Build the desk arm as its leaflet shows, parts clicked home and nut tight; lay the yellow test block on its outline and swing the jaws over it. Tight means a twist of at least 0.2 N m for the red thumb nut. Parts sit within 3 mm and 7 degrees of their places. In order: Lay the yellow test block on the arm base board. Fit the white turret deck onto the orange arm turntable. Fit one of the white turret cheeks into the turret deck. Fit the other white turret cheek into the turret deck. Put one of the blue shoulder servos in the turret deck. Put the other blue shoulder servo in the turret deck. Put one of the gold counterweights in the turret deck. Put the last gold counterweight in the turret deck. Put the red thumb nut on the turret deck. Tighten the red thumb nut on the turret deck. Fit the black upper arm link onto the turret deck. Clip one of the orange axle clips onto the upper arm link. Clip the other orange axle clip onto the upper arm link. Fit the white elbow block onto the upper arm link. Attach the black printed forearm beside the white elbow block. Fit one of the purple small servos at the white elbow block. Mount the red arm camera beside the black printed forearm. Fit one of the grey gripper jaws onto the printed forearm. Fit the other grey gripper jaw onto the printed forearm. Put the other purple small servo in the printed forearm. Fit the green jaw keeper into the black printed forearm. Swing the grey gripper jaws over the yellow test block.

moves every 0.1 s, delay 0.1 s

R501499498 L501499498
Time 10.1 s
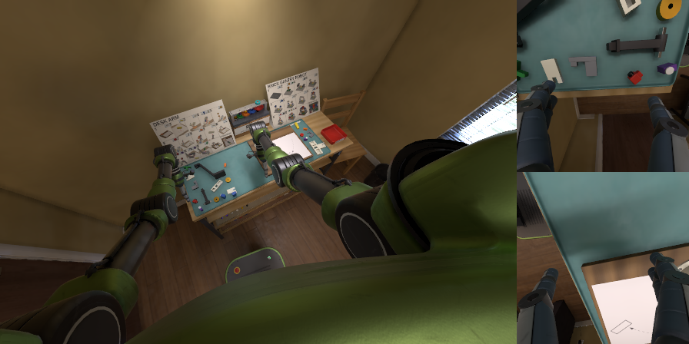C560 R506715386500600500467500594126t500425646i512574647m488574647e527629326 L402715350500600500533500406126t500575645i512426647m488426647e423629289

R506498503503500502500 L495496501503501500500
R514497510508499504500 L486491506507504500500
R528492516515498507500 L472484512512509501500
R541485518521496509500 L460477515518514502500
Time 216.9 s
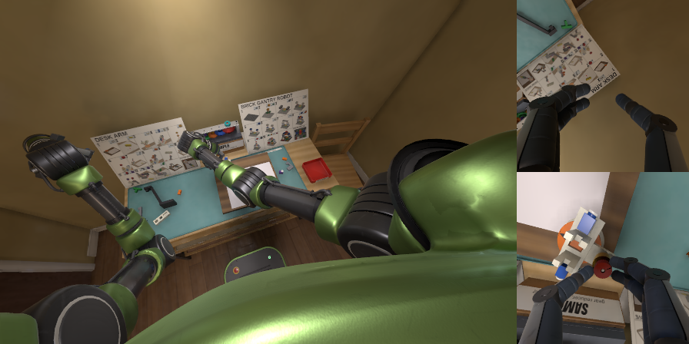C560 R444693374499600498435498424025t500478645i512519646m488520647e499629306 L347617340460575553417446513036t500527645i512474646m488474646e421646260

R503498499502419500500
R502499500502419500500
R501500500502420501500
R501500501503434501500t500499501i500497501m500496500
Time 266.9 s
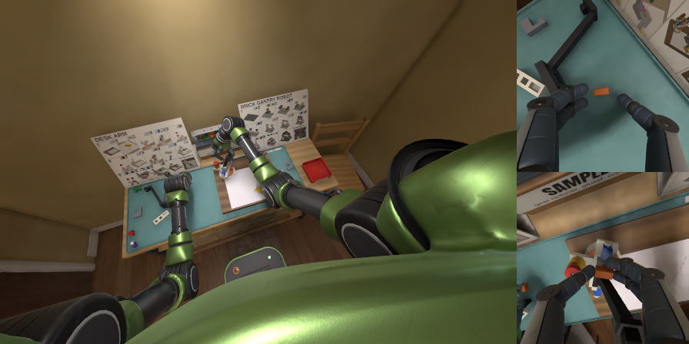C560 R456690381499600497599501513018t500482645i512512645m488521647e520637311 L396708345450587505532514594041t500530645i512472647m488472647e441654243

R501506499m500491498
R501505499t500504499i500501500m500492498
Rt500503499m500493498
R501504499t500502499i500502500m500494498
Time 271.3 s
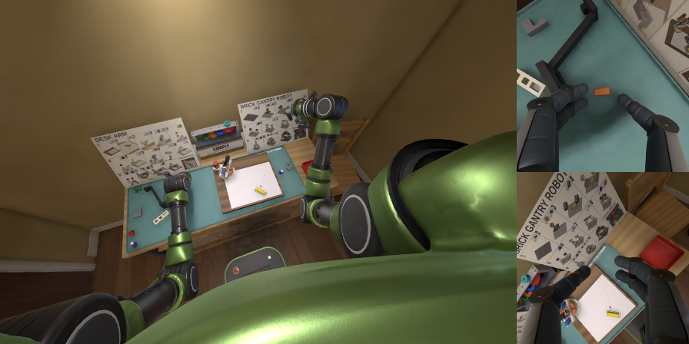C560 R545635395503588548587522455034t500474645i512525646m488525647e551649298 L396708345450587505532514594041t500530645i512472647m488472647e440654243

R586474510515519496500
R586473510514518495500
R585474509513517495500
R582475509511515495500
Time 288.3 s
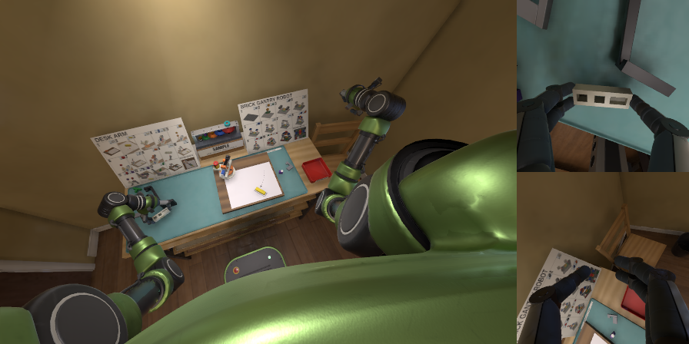C560 R596620402529572563570529435034t500474645i512525646m488525647e567647301 L382709313500600493577504563073t500545645i512454647m488454647e428653244

L538477525508540523500
L538478525508543523500
L538479524508546523500
L538479524508549523500
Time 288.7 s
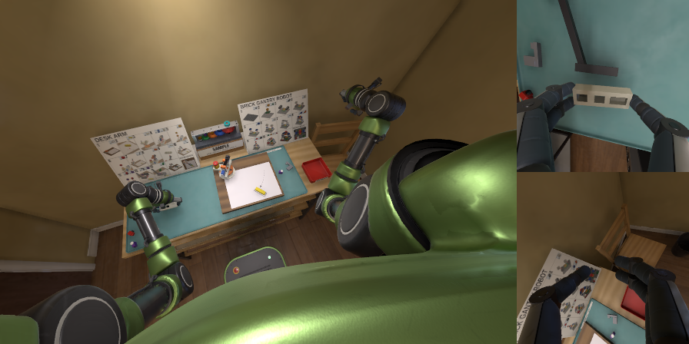C560 R596620402529572563570529435034t500474645i512525646m488525647e566647301 L392702321475597507594522527073t500545645i512454647m488454647e435654241

L537480523508551523500
L536480523507552523500
L534480522506553522500
L533481522504553521500
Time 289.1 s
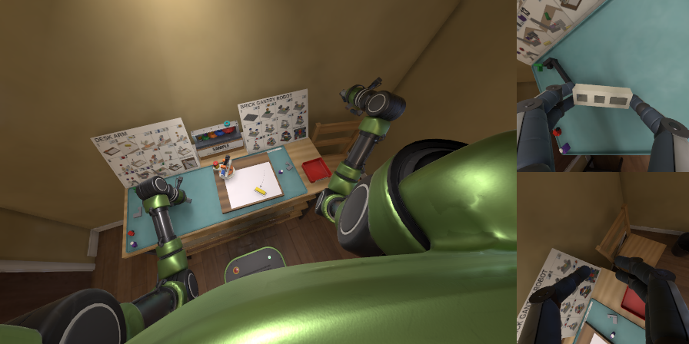C560 R596620402529572563570529435034t500474645i512525646m488525647e566647301 L404695330462586535584548474073t500545645i512454647m488454647e441655236

L532481521503554520500
L531481521501554520500
L531481521500554519500
L531481522499554519500
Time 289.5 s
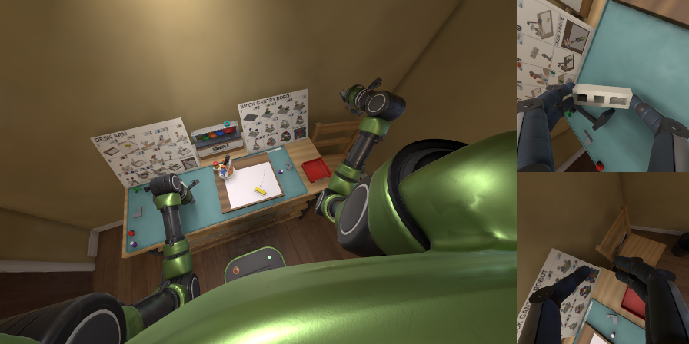C560 R596620402529572563570529435034t500474645i512525646m488525647e566647301 L414689338472577557545563437073t500545645i512454647m488454647e442655235

L531481522498554519500
L531481523496554519500
L530481523494554519500
L531480524492554519500
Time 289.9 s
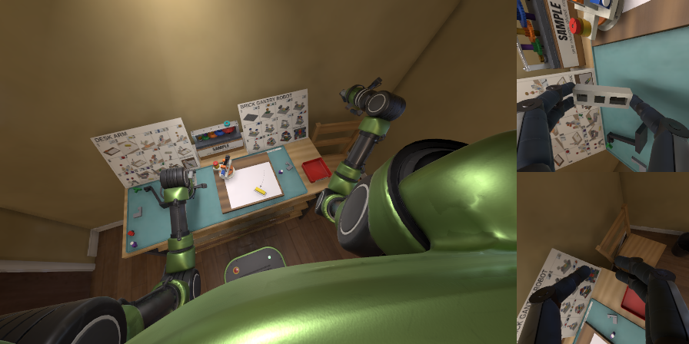C560 R596620402529572563570529435034t500474645i512525646m488525647e566647301 L424683346492575565490565424073t500545645i512454647m488454647e442655241

L532479525491554519500
L533478526490553520500
L534477527488553520500
L536476528487552521500
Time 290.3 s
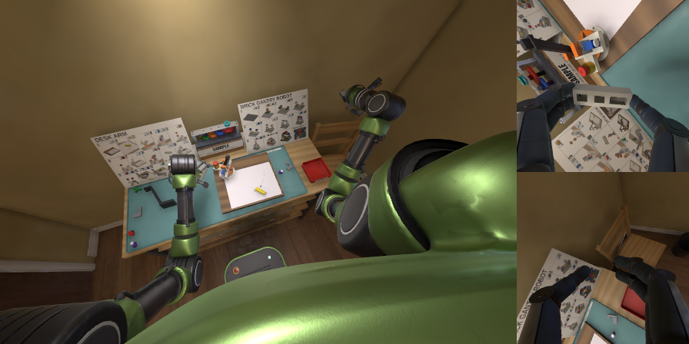C560 R596620402529572563570529435034t500474645i512525646m488525647e566647300 L435677354511582556437549440073t500545645i512454647m488454647e443653252

L538475530485552522500
L541474532484551523500
L545472534482550523500
L547472535482546523500
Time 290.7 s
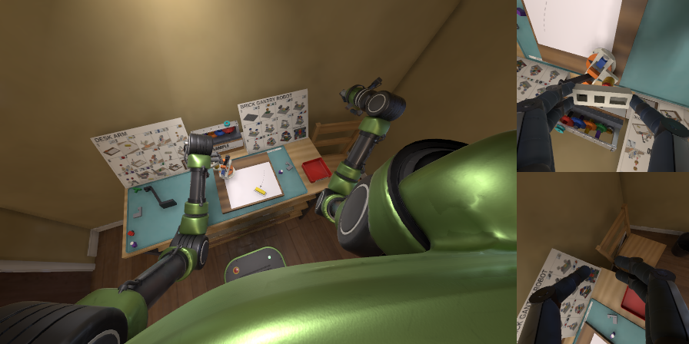C560 R596620402529572563570529435034t500474645i512525646m488525647e566647300 L448670363515593533405523478073t500545645i512454647m488454647e448646269

L547473535483541521500
L539484528486532517500
L526501518491520511500
L513511508496511506500
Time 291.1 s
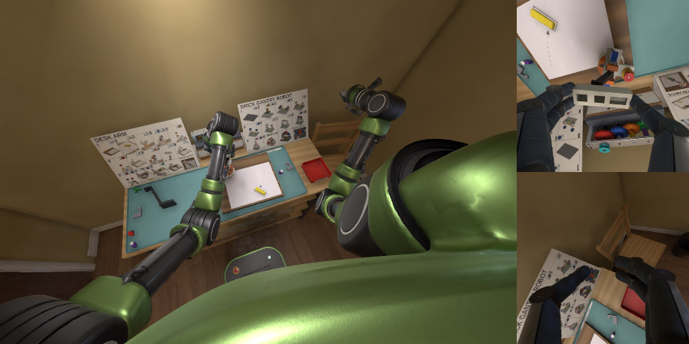C560 R596620401529572563570529435034t500474645i512525646m488525647e566647300 L459664372506599514401504512073t500545645i512454647m488454647e455638281

L504512502
hold
hold
L500500499
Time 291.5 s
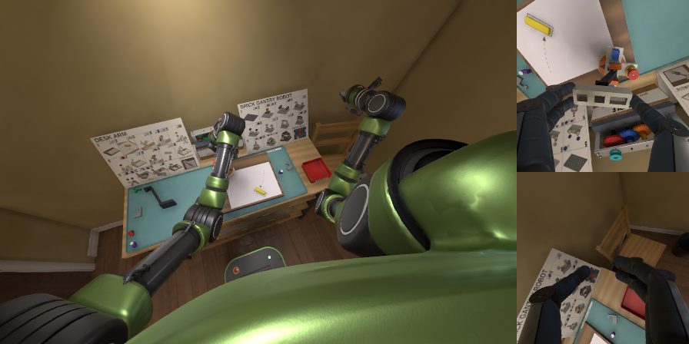C560 R596620401529572563570529435034t500474645i512525646m488525647e566647300 L461668373503599512402501518073t500545645i512454647m488454647e457636283

hold
hold
L499500499
L497501499500499499500
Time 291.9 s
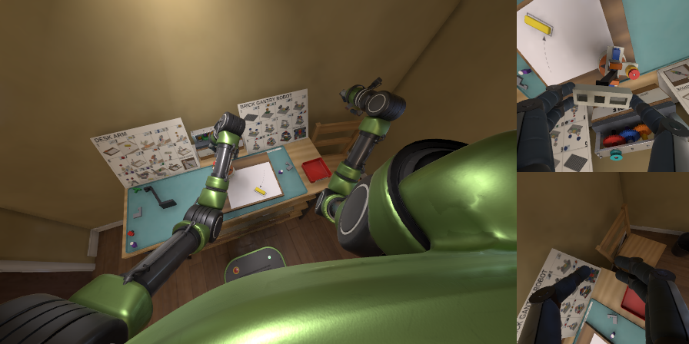C560 R596620401528572563570529435034t500474645i512525646m488525647e566647300 L461668373503599512402501518073t500545645i512454647m488454647e457636283

L497503499
L497504499
L499505499
L499506498
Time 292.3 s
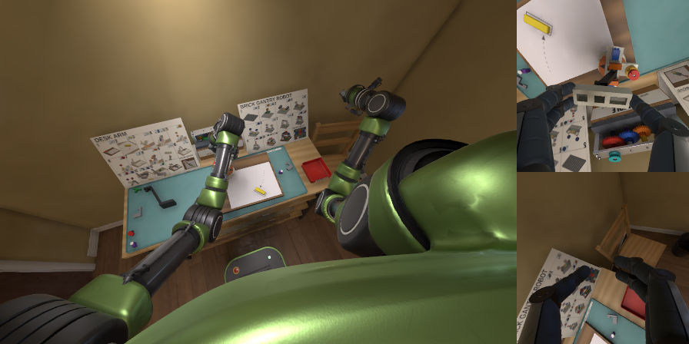C560 R596620401529572563570529435034t500474645i512525646m488525647e566647300 L461669374504599512401502517073t500545645i512454647m488454647e457637283

L499506498
L499506498
L499506498
L499506499
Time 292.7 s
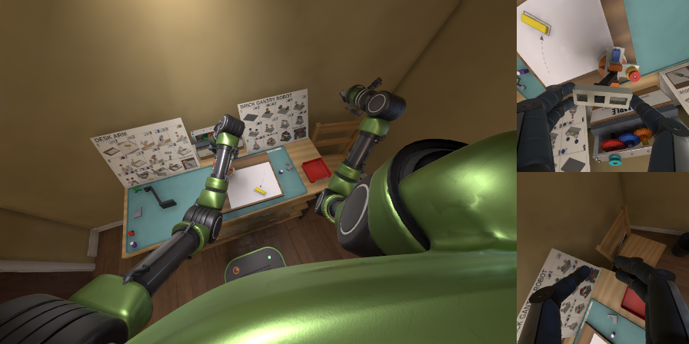C560 R596620402529572563570529435034t500474645i512525646m488525647e566647300 L461671374504599512401502517073t500545645i512454647m488454647e457637282

L499506499
L500506499
L499505498
L499505498
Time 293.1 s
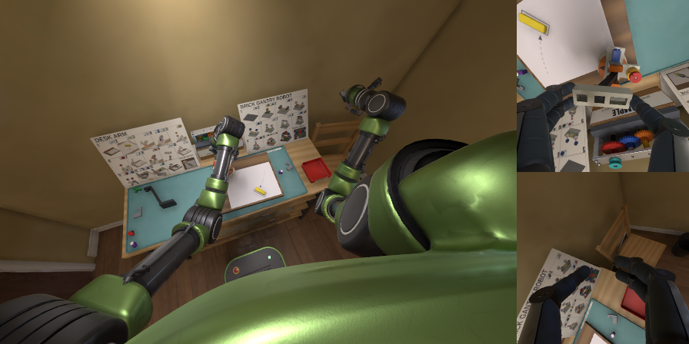C560 R596620402529572563570529435034t500474645i512525646m488525647e566647300 L461672374504599512401502517073t500545645i512454647m488454647e457637282

Lt500485499i500514499m500514499
hold
Lm500513499
Lt500486499i500513499
hold
L499499499500500500500
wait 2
L499500499
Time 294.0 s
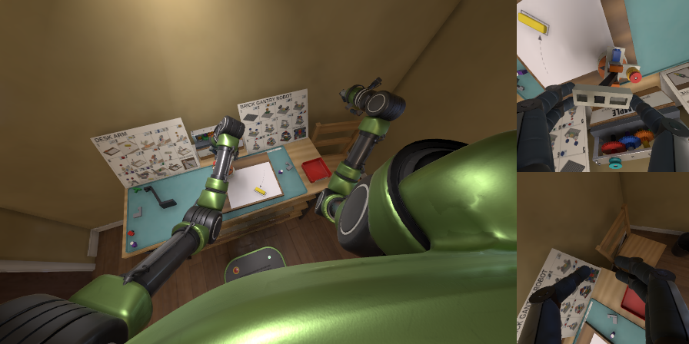C560 R596620402529572563570529435034t500474645i512525646m488525647e566647300 L461672374504599512401501517073t500545645i512454646m488454647e457637282

L499499499
hold
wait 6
R487502496501497494500 Lt500489500i500510500m500510500
R473505493501493487500 Lt500496500i500504500m500504500
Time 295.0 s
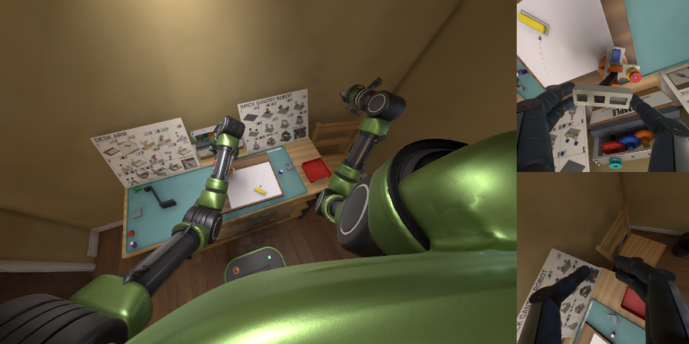C560 R596620402529572563570529435034t500474645i512525646m488525647e566647300 L461672374504599512401501517073t500545645i512454646m488454647e457637282

R450510487503486475500 Lt500501500i500499500m500499500
R433514483504479465500 L499498498t500502500i500498500m500498500
R421517480505472456500 L499493498t500503500i500497500m500497500
R418518479507467451500i500501500 L498487496t500504500i500496500m500496500
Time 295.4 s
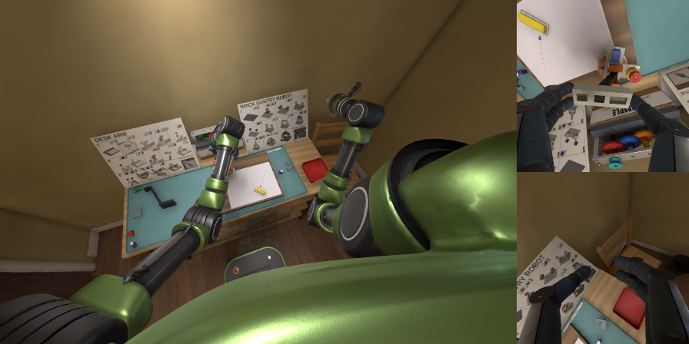C560 R581623398536562570584510447034t500474645i512525646m488525647e558650293 L461672374503599512401501517078t500547645i512452646m488452647e457637282

R420517478508464449500 L493480493503497497500t500505500i500496500m500496500
R425517479510462449500t500499500m500501500 L485478488507493494500i500498500
R429516480511461449500 L468483480516485488500m500499500
R432516481512459450500t500499500i500501500 L452491473525476481500t500499500i500501500
